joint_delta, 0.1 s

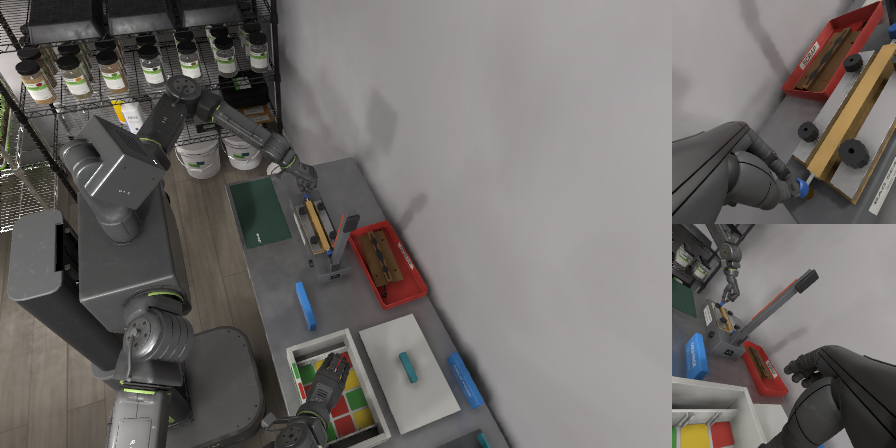R joints 118 118 -120 125 124 -47 -55, 365 -339 1042, 31 33 -89, 61 65 45, 81, tips 13 -11 103, 18 89 104, 3 89 105, -11 90 102, -24 88 86. L joints 100 66 -119 111 64 -37 37, 521 267 948, 0 0 -100, -93 36 0, 0, tips 12 -34 105, 14 -43 105, 6 -36 61, -8 -34 54, -18 -33 49. Torso joints 754. Base. Camera 232 -575 1978, 26 54 -80, 93 -35 7

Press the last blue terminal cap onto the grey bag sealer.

R500498499500500501501500t500500500i500500500m500500500r500500500l500500500 L490496499494491508506501t500496498i501506498m500500499r500500498l500500498
